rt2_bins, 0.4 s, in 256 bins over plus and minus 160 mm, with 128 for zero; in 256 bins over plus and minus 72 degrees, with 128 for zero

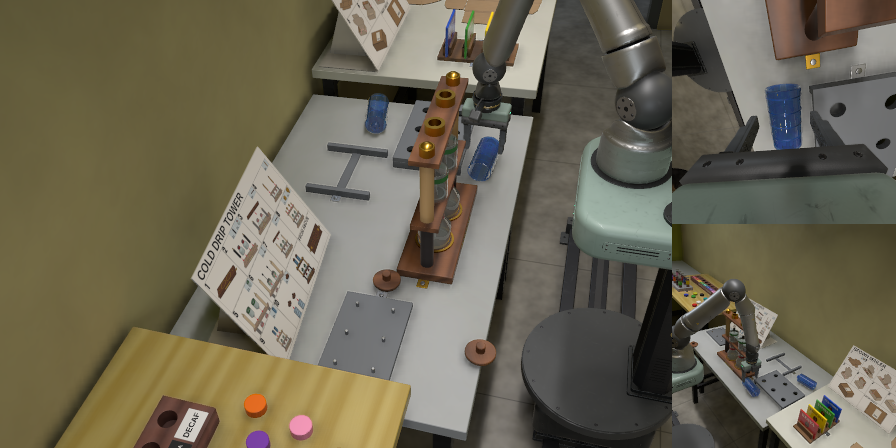R 372 -167 86, 0 0 -100, 100 -7 0, 74. Camera 178 1348 1217, 28 -69 -67, -95 -30 -8

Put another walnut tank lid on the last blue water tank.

0 128 128 91 128 128 128 84
